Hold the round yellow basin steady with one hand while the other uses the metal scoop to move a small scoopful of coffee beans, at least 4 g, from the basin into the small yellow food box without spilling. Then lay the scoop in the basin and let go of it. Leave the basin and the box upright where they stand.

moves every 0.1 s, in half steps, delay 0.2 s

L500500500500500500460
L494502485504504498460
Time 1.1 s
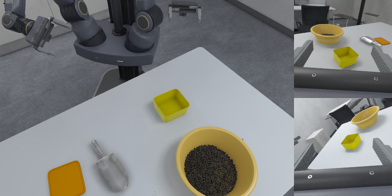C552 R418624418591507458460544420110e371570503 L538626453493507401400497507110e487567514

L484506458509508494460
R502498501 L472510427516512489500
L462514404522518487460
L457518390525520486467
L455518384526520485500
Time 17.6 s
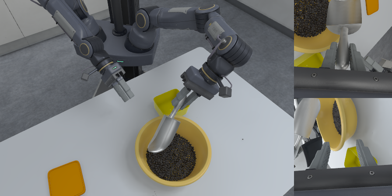C552 R485658368556557440459582540048e400590452 L524638354437575482423436504022e559616440

R524524471
R508510489
R500500500
hold
hold
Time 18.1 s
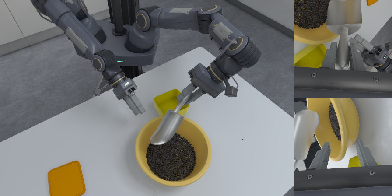C552 R492664362556558440461582542048e406598445 L526639357435575485424435505022e560617440

hold
hold
R498496503 L495498504
R498494503
R498496503
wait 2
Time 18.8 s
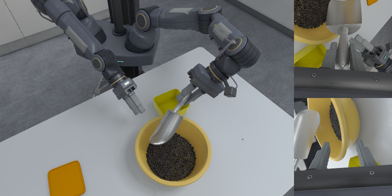C552 R491663362556557440461582542048e406597445 L525639357435575486424435505022e560617440

R511514488 L498498503
R524528475
R528532469
R526528472
R524524475
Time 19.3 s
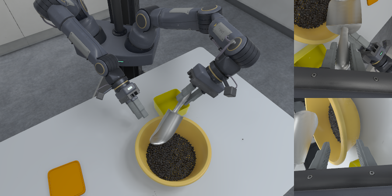C552 R496668357556558440461582542048e409604441 L526639357435575486424435504022e560617441

R519518482
R510510490
hold
hold
hold
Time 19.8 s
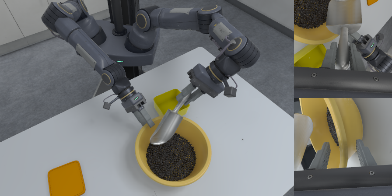C552 R500673353556557440461582542048e412612438 L525639357435575486424435505022e560617441

hold
R499498502500500500496
hold
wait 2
R498498503500500500496
hold
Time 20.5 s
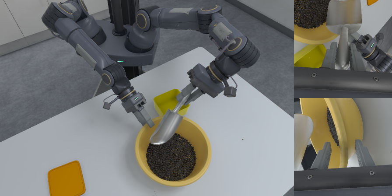C552 R500673352556557440461582542044e412612438 L525639357435575486424435505022e560617441

R498498503500500500496
hold
R500498503500500500496
hold
R499498502498500499496
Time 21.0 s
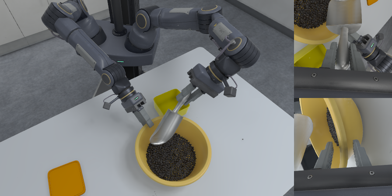C552 R500673353556558440461582542032e412612438 L525639357435575486424435505022e560617441

R498498503
R498496503500500500496
hold
R499498502500500500496
hold
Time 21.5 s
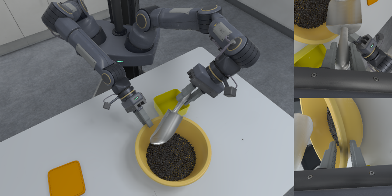C552 R500673353556557440461582542024e412612438 L525639357435575486424435505022e560617441

R499498502500500500496
hold
R498498503500500500496
hold
R498500503500500500497
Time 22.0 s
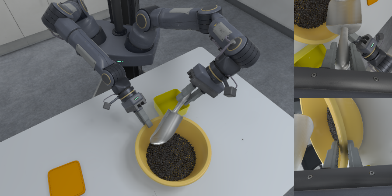C552 R500673352556557440461582542012e412612438 L525639357435575486424435505022e560617441

hold
R499500504500500500497
R499500504
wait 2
L496526502499502502500
L490556503
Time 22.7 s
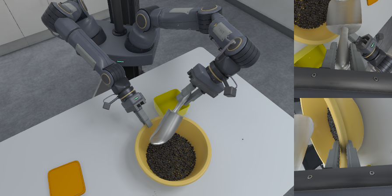C552 R500673353556557440462582542012e412612438 L525639357435575486424435505022e560617441

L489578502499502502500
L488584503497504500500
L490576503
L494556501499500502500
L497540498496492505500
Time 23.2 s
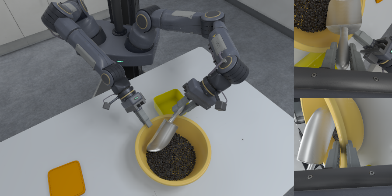C552 R500673353556557440462582542012e412612438 L523659357434574487425435507022e565626442

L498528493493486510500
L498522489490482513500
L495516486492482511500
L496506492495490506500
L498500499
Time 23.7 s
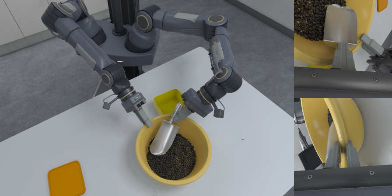C552 R500673353556557440462582542012e412612438 L522667354431568476429429503000e569631446

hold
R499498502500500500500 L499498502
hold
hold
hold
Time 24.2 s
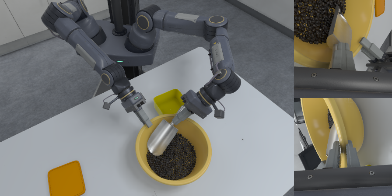C552 R500673353556557440462582542011e412612438 L522667353430566473431428502000e570633447

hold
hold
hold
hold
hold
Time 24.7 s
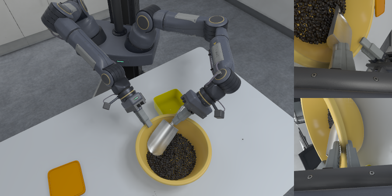C552 R500673353556557440462582542011e412612438 L522667353430567473430428502000e570633447

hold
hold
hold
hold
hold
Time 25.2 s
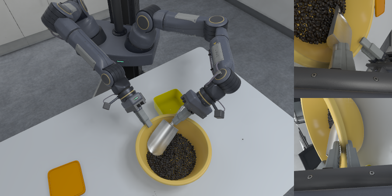C552 R500673352556557440462582542011e412612437 L522667353430567473430428502000e570633447

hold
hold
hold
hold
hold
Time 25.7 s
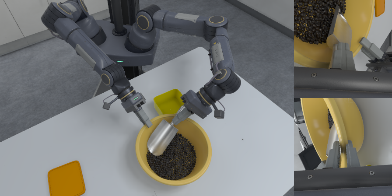C552 R500673352557557440462582542011e412612437 L522667353430567473430428502000e570633447

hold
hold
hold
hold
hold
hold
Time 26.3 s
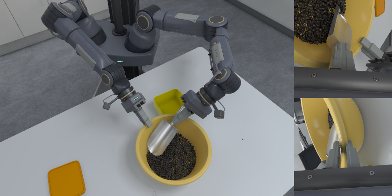C552 R500673352556557440462582542011e412612437 L522667353430567473430428502000e570633447

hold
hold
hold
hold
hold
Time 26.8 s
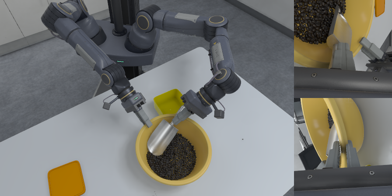C552 R500673352556557440462582542011e412612437 L522667353430567473430428502000e570633447

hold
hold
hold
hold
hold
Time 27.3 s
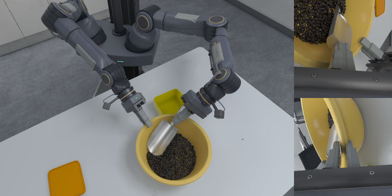C552 R500673352556557440462582542011e412612437 L522667353430567473430428502000e570633447

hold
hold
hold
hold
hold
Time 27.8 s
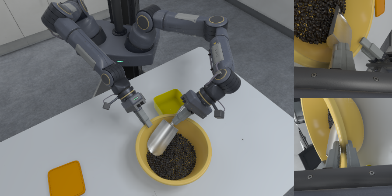C552 R500673352556557440462582542011e412612437 L522667353430567473430428502000e570633447

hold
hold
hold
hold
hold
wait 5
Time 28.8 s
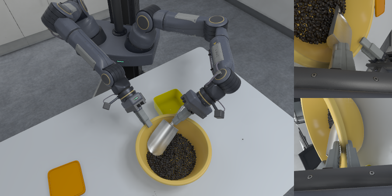C552 R500673352556557440462582542011e412612437 L522667353430567473430428502000e570633447

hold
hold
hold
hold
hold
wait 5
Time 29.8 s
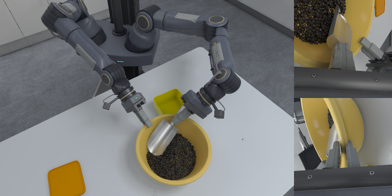C552 R500673352556557440462582542011e412612437 L522667353430567473430428502000e570633447

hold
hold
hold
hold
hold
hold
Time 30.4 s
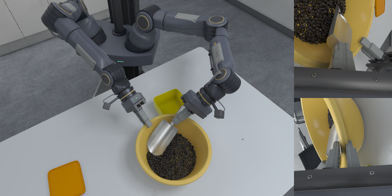C552 R500673352556557440462582542011e412612437 L522667353430567473430428502000e570633447

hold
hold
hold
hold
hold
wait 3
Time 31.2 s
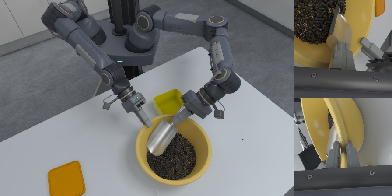C552 R500673352556557440462582542011e412612437 L522667353430567473430428502000e570633447

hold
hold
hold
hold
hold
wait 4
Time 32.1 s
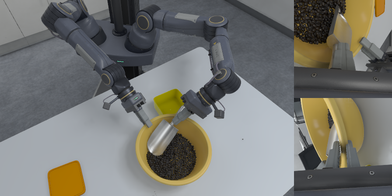C552 R500673352556557440462582542011e412612438 L522667353430567473430428502000e570633447

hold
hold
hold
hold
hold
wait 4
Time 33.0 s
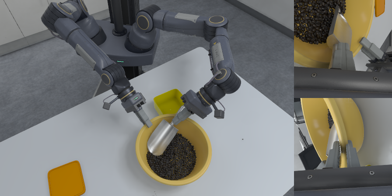C552 R500673352556557440462582542011e412612438 L522667353430567473430428502000e570633447

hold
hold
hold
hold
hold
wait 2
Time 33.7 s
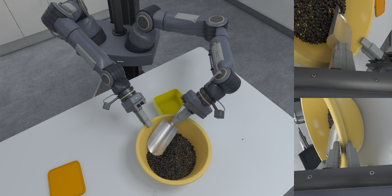C552 R500673352556557440462582542011e412612438 L522667353430567473430428502000e570633447

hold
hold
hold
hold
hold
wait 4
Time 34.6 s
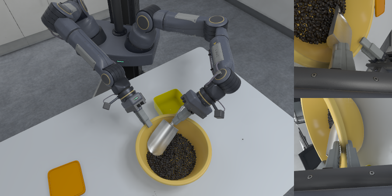C552 R500673352556557440462582542011e412612438 L522667353430567473430428502000e570633447

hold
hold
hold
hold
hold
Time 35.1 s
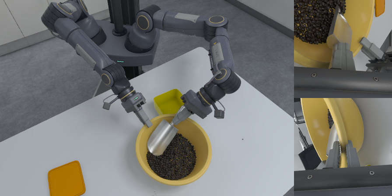C552 R500673352556557440462582542011e412612438 L522667353430567473430428502000e570633447

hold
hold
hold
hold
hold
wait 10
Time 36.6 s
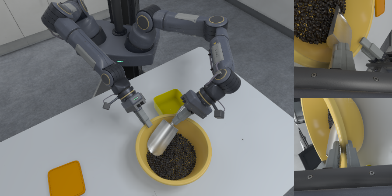C552 R500673352556557440462582542011e412612438 L522667353430567473430428502000e570633447

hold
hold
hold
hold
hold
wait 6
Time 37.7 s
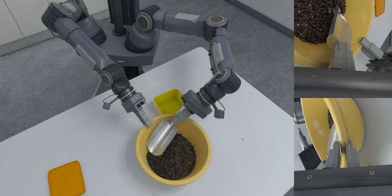C552 R500673352556557440462582542011e412612438 L522667353430567473430428502000e570633447

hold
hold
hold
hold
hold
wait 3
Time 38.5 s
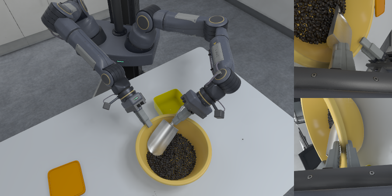C552 R500673352556557440462582542011e412612438 L522667353430567473430428502000e570633447

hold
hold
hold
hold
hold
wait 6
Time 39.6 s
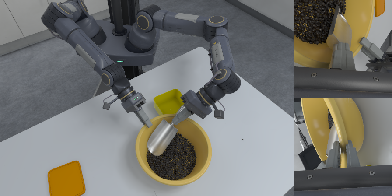C552 R500673352556557440462582542011e412612438 L522667353430567473430428502000e570633447

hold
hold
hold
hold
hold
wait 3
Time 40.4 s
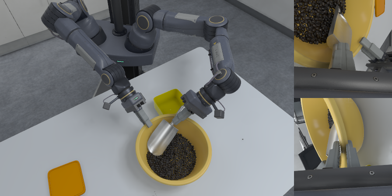C552 R500673352556557440462582542011e412612438 L522667353430567473430428502000e570633447

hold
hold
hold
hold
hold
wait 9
